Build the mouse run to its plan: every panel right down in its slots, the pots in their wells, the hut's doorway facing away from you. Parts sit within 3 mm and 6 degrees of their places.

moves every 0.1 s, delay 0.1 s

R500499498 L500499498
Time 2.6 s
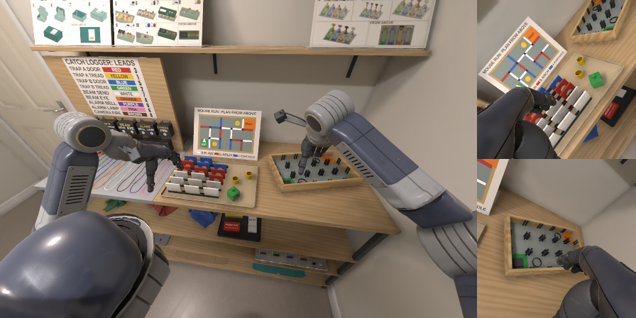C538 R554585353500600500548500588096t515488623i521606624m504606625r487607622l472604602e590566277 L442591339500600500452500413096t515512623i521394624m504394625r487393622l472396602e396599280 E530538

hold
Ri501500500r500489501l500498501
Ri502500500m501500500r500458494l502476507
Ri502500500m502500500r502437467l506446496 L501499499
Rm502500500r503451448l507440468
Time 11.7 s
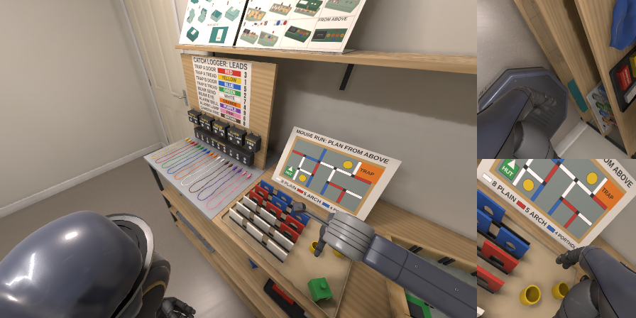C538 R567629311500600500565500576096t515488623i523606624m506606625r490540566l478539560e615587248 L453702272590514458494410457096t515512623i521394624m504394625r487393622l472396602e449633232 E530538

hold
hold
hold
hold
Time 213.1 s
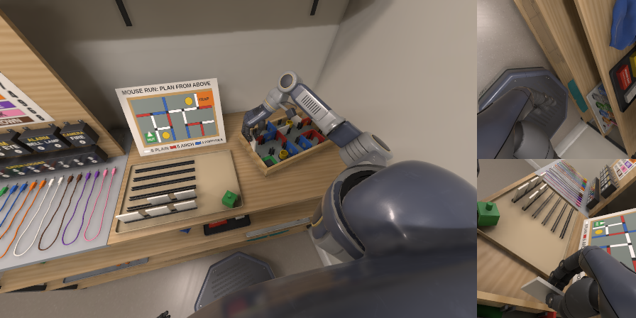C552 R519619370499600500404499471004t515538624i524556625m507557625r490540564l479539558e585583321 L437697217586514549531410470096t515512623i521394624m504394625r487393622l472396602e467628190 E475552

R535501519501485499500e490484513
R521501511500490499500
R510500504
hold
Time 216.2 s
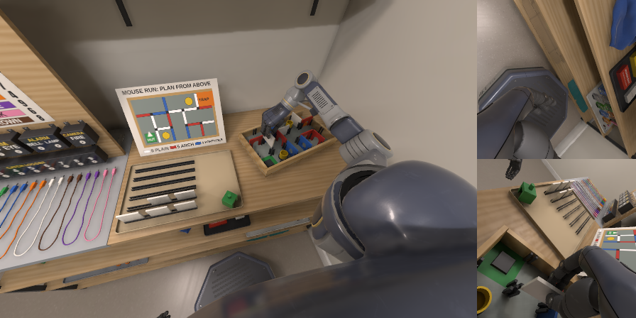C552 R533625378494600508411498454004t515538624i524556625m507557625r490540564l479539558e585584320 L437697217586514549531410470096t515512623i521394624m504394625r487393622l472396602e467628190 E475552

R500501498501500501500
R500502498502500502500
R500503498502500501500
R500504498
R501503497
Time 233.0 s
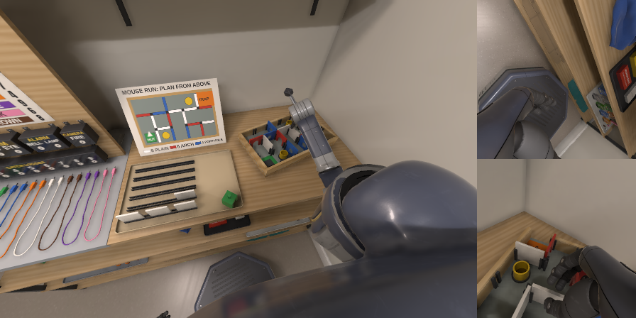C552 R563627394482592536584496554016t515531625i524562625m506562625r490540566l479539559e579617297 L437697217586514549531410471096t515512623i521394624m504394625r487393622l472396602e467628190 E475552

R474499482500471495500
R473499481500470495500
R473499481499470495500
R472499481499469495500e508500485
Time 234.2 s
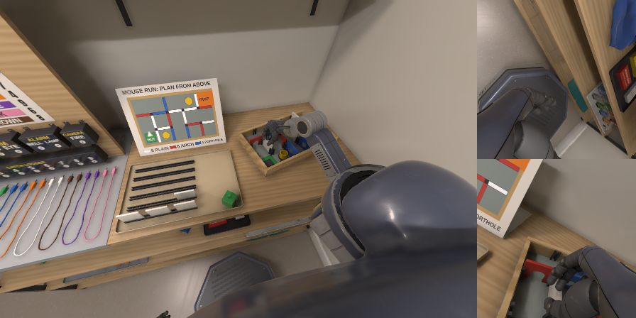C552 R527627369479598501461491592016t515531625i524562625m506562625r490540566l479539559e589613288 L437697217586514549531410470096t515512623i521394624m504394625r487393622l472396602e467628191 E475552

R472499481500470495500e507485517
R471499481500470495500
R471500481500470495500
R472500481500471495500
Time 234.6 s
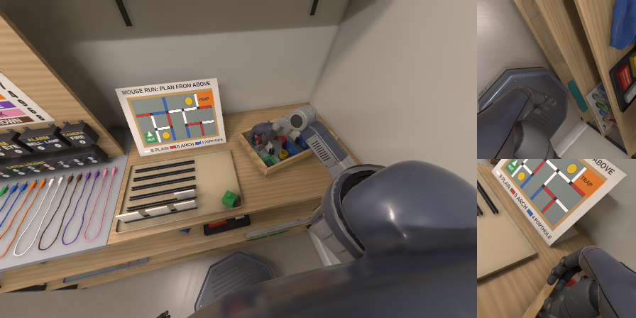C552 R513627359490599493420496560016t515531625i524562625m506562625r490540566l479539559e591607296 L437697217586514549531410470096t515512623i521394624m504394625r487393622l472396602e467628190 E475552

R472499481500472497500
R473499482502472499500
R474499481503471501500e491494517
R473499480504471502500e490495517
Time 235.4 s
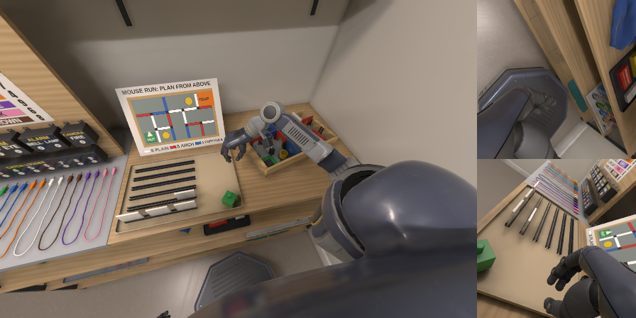C552 R491627343492600496402491480016t515531625i524562625m506562625r490540566l479539559e580602313 L437697217586514549531410470096t515512623i521394624m504394625r487393622l472396602e467628190 E475552

R472499480505470503500
R472500480505470503500
R473500480504470503500
R473499480504470504500e470490520
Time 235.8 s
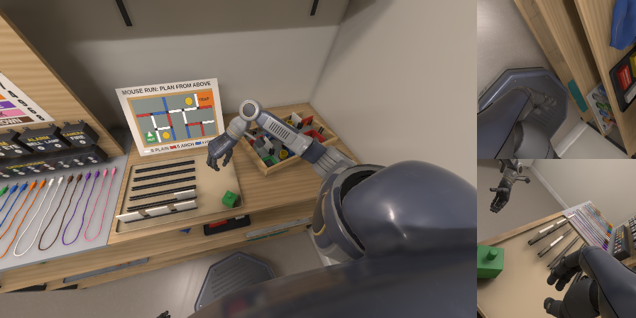C552 R479627334489599498422490438016t515531625i524562625m506562625r490540566l479539559e568600322 L437697217586514549531410470096t515512623i521394624m504394625r487393622l472396602e467628190 E475552

R473499480504470504500e468488519
R473500480504470503500e464488518
R473500480504470503500
R472499480505470503500
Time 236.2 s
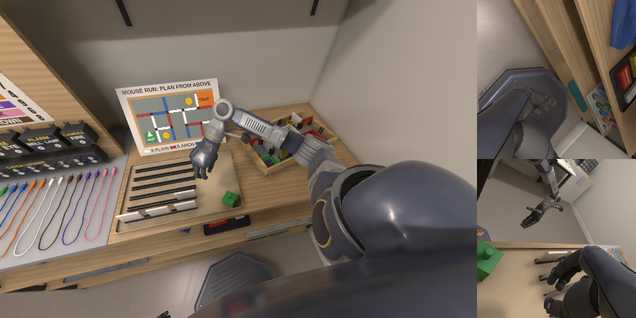C552 R466627326485599498459491409016t515531625i524562625m506562625r490540566l479539559e552594329 L437697217586514549531410470096t515512623i521394624m504394625r487393622l472396602e467628190 E475552

R472499480505470503500
R473500480504470503500
R475502481504472503500e458486503
R478507483504475503500e462488500
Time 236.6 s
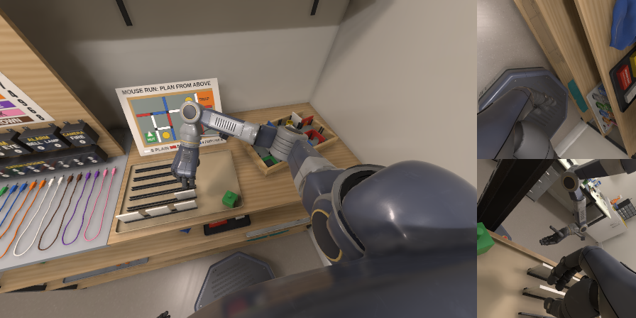C552 R454627317481598496503497400016t515531625i524562625m506562625r490540566l479539559e533589332 L437697217586514549531410470096t515512623i521394624m504394625r487393622l472396602e467628190 E475552

R483511487503481502500e471493497
R490512492502489502500
R497509497501495501500
R500504499500498500500
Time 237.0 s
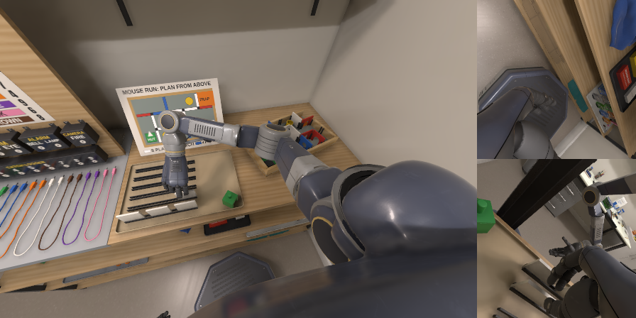C552 R449632313480598495523500403016t515531625i524562625m506562625r490540566l479539559e524588331 L437697217586514549531410470096t515512623i521394624m504394625r487393622l472396602e468628190 E475552

R501500499
hold
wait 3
R502500500
hold
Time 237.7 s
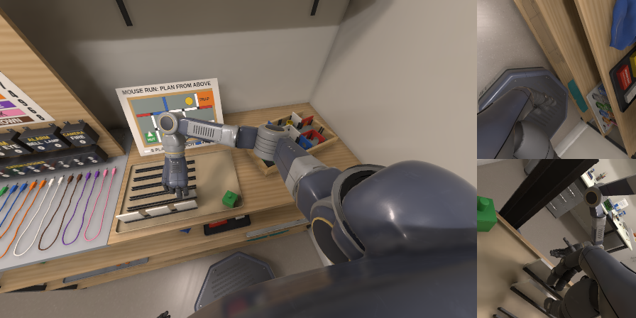C552 R449632313480598495523500403016t515531625i524562625m506562625r490540566l479539559e524588330 L437697217586514549531410470096t515512623i521394624m504394625r487393622l472396602e467628190 E475552

hold
hold
R501509500t500507499i500496500m500495500
R501517500
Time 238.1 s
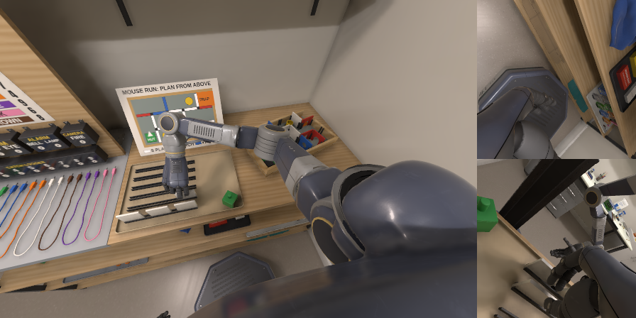C552 R449634314480598495523500403014t515532625i524561625m506561625r490540566l479539559e524588330 L437697217586514549531410470096t515512623i521394624m504394625r487393622l472396602e467628190 E475552

R501517499t500506500i499495500m500495500
R502511499t500504500i499495500m500495500
R502505499t500504500i500495500m500495500
Rt500499500i500495500m500500499
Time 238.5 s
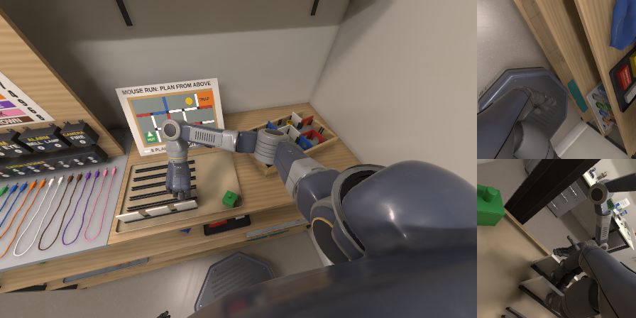C552 R450639313480598495523500403003t514537625i524556626m506555626r490540566l479539559e524591329 L437697217586514549531410470096t515512623i521394624m504394625r487393622l472396602e467628190 E475552

Rt501503499i500500499m500499499
R501499500r500500499l500500499
R500492500r500500498
R500482500
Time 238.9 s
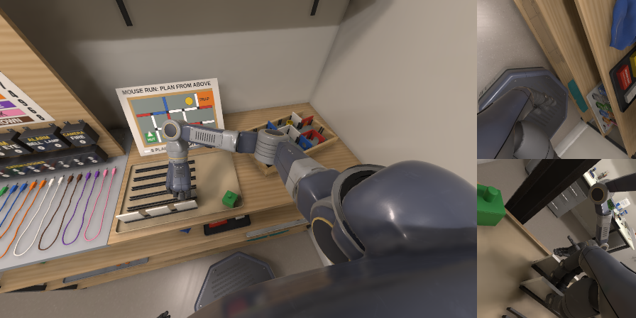C552 R450638314480598495523500403004t515537625i524557625m506556626r490540565l479539558e524590329 L437697217586514549531410470096t515512623i521394624m504394625r487393622l472396602e467628190 E475552

R501467499e500486506
R502457500500501501500e501481508
R506461503500503500500e506484507
R512471507500507500500e514491506
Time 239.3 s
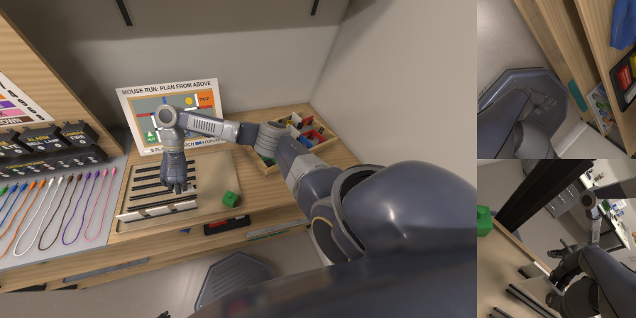C552 R450622314480598496521500402004t515538625i524557625m506556626r490540564l479539558e525584332 L437697217586514549531410470096t515512623i521394624m504394625r487393622l472396602e467628190 E475552

R522484515500514500500e529501505
R531495522500520500500e543508503
R537500526500524500500e550510500
R540500528500525500500
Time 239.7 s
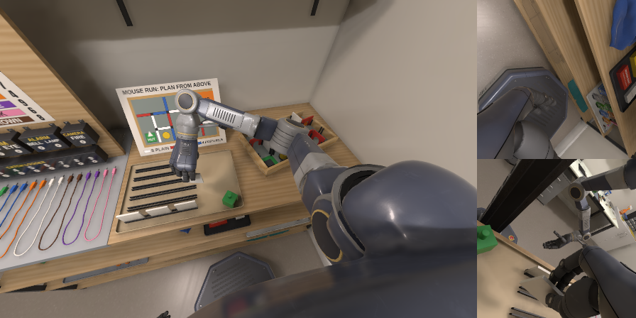C552 R462619323480598502493500400004t515538625i524557625m506556626r490540564l479539558e542586334 L437697217586514549531410470096t515512623i521394624m504394625r487393622l472396602e467628190 E475552

R540499529500526500500
R539499528500526500500
R539499528500526500500e545508485
R539500529500526500500e542506483
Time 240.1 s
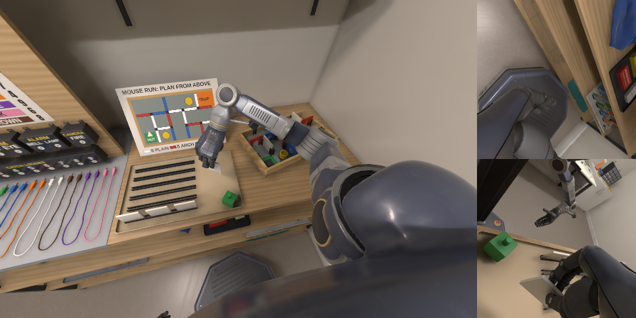C552 R479618337481598510455500411004t515538625i524557625m506556626r490540564l479539558e563591329 L437697217586514549531410470096t515512623i521394624m504394625r487393622l472396602e467628190 E475552

R539500529500526500500e537506482
R539499529500526500500e533506480
R539499528500526500500e530505480
R539499528500526500500e527504480
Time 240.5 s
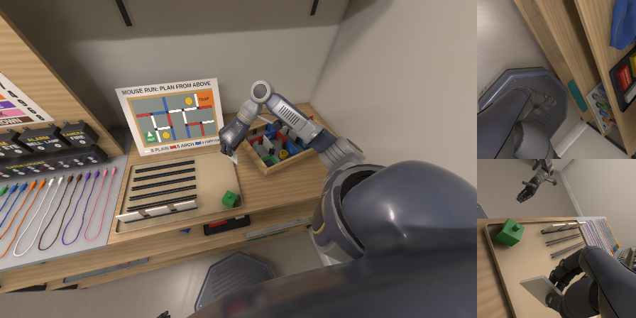C552 R496618351486598516424500436004t515538625i524557625m506556626r490540564l479539558e578594320 L437697217586514549531410470096t515512623i521394624m504394625r487393622l472396602e467628190 E475552

R538500528500525499500e523503481
R538499529501526499500e520502482
R538499529501526500500e518502483
R539499529500526500500e516501485
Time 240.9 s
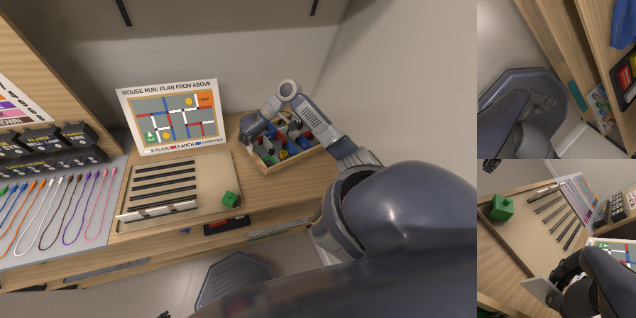C552 R513619364494598520405500470004t515538625i524557625m506556626r490540564l479539558e587595312 L437697217586514549531410470096t515512623i521394624m504394625r487393622l472396602e467628190 E475552

R539499529500526500500e513500487
R538499529501526499500e511500488
R538499529501526499500e510498490
R538499529500526500500e509497492
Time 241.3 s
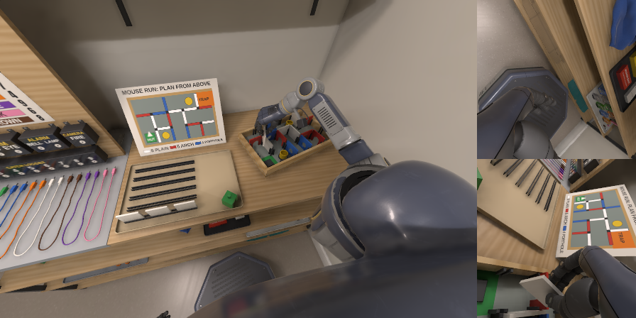C552 R530619378502598521400500510004t515538625i524557625m506556626r490540564l479539558e592595307 L437697217586514549531410471096t515512623i521394624m504394625r487393622l472396602e467628190 E475552

R538499529500526500500e507496495
R538499529501526500500e505496497
R538499529501526499500e504495499
R538499529501526499500e503493502
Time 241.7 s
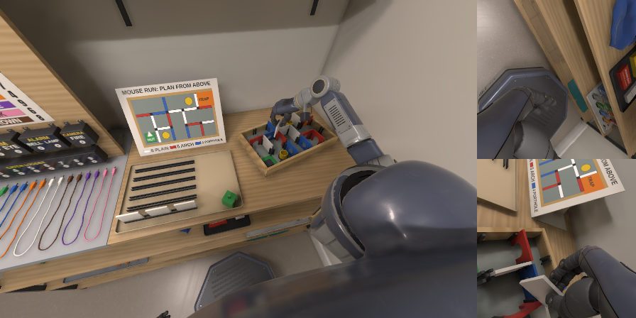C552 R547619392510598518412500548004t515538625i524557625m506556626r490540564l479539558e595593306 L437697217586514549531410470096t515512623i521394624m504394625r487393622l472396602e467628190 E475552

R538498530501526500500e501492504
R537498529501526500500e500491506
R535499528501525499500
R531501525500522499500
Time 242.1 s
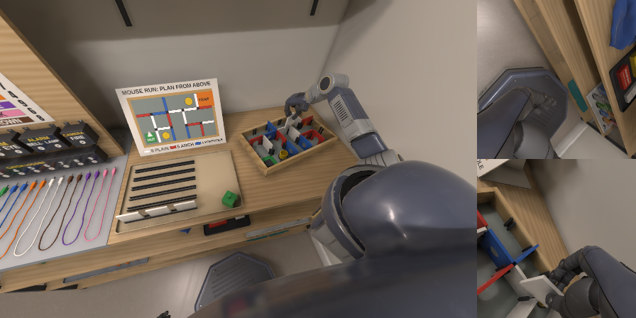C552 R564619405516598513437500578004t515538625i524557625m506556626r490540564l479539558e595589309 L437697217586514549531410470096t515512623i521394624m504394625r487393622l472396602e467628190 E475552

R523500518501516500500
R513500510501510500500
R506500504
R501499500500501499500
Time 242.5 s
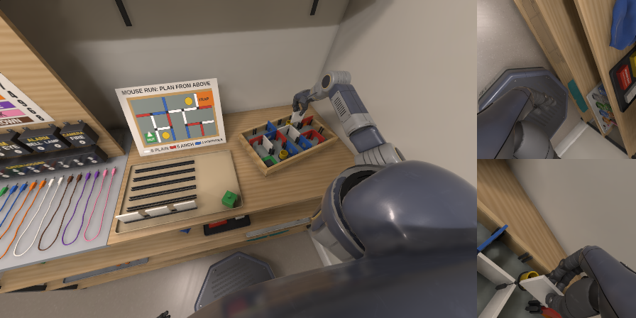C552 R572619411518598510452500587004t515538625i524557625m506556626r490540564l479539558e593587311 L437697217586514549531410471096t515512623i521394624m504394625r487393622l472396602e467628190 E475552

hold
hold
hold
R499499499501500500500
R499499499501499499500
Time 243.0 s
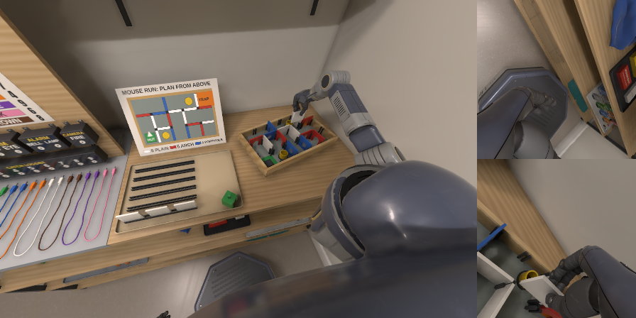C552 R571619411518598510452500588004t515538625i524557625m506556626r490540564l479539558e593587311 L437697217586514549531410471096t515512623i521394624m504394625r487393622l472396602e467628190 E475552

R499499498501496498500
R499501498501495497500
R499502498
R500504499500499500500
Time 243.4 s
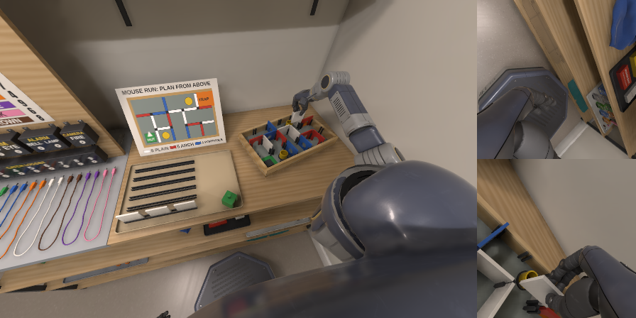C552 R571620411521597512448501585004t515538625i524557625m506556626r490540564l479539558e593588311 L437697217586514549531410471096t515512623i521394624m504394625r487393622l472396602e467628190 E475552

R500505499499500502500
R501507499499500503500
R501508499498500504500
R501506499498500504500
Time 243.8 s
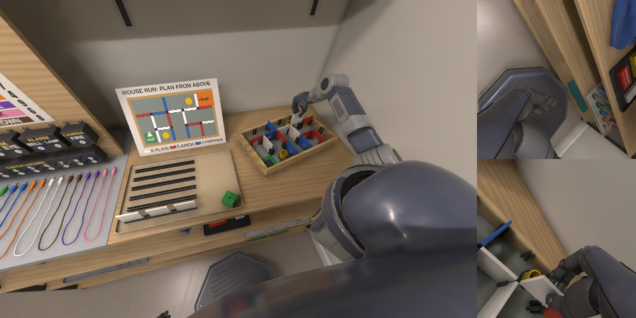C552 R572623411518598511447500585004t515538625i524557625m506556626r490540564l479539558e592589311 L437697217586514549531410471096t515512623i521394624m504394625r487393622l472396602e467628190 E475552

hold
R500499499
hold
hold
hold
